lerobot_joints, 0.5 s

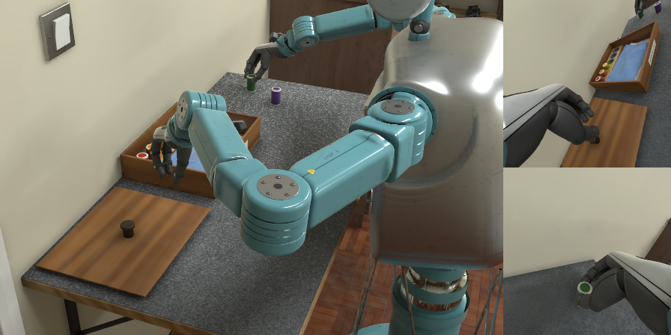R joints 80 73 -83 92 47 -38 96, 625 -451 43, 37 37 -85, 71 -70 0, 21, tips 15 29 125, 21 65 125, 3 66 126. L joints 101 74 -83 124 74 -56 23, 513 264 153, 10 0 -99, -85 51 -9, 18, tips 15 -31 124, 21 -64 125, 4 -64 125. Torso joints 201. Base. Camera -25 1221 845, 31 -79 -53, -93 -37 1
{"right_j1.pos": 79.9, "right_j2.pos": 73.1, "right_j3.pos": -82.9, "right_j4.pos": 92.1, "right_j5.pos": 46.5, "right_j6.pos": -38.1, "right_j7.pos": 96.5, "right_grip.pos": 22, "right_thumb_x.pos": 15.3, "right_thumb_y.pos": 29.4, "right_thumb_z.pos": 124.5, "right_index_x.pos": 20.8, "right_index_y.pos": 65.4, "right_index_z.pos": 125.5, "right_middle_x.pos": 3.4, "right_middle_y.pos": 66.0, "right_middle_z.pos": 125.8, "left_j1.pos": 100.7, "left_j2.pos": 74.3, "left_j3.pos": -83.1, "left_j4.pos": 124.0, "left_j5.pos": 74.1, "left_j6.pos": -55.6, "left_j7.pos": 22.7, "left_grip.pos": 19, "left_thumb_x.pos": 15.2, "left_thumb_y.pos": -30.6, "left_thumb_z.pos": 124.1, "left_index_x.pos": 21.2, "left_index_y.pos": -63.8, "left_index_z.pos": 125.4, "left_middle_x.pos": 4.0, "left_middle_y.pos": -63.7, "left_middle_z.pos": 125.3, "t1.pos": 201.0, "forward.pos": 0.0, "left.pos": 0.0, "turn_left.pos": 0.0}

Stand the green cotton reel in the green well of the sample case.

{"right_j1.pos": 81.0, "right_j2.pos": 73.7, "right_j3.pos": -82.3, "right_j4.pos": 93.1, "right_j5.pos": 48.1, "right_j6.pos": -39.5, "right_j7.pos": 95.1, "right_grip.pos": 7, "right_thumb_x.pos": 16.1, "right_thumb_y.pos": 40.0, "right_thumb_z.pos": 121.9, "right_index_x.pos": 20.9, "right_index_y.pos": 60.2, "right_index_z.pos": 123.9, "right_middle_x.pos": 3.7, "right_middle_y.pos": 61.6, "right_middle_z.pos": 124.2, "left_j1.pos": 100.7, "left_j2.pos": 74.4, "left_j3.pos": -83.1, "left_j4.pos": 124.0, "left_j5.pos": 74.1, "left_j6.pos": -55.6, "left_j7.pos": 22.7, "left_grip.pos": 19, "left_thumb_x.pos": 15.3, "left_thumb_y.pos": -29.8, "left_thumb_z.pos": 124.3, "left_index_x.pos": 21.1, "left_index_y.pos": -64.1, "left_index_z.pos": 125.9, "left_middle_x.pos": 4.0, "left_middle_y.pos": -63.6, "left_middle_z.pos": 125.4, "t1.pos": 201.0, "forward.pos": 0.0, "left.pos": -0.2, "turn_left.pos": 0.0}
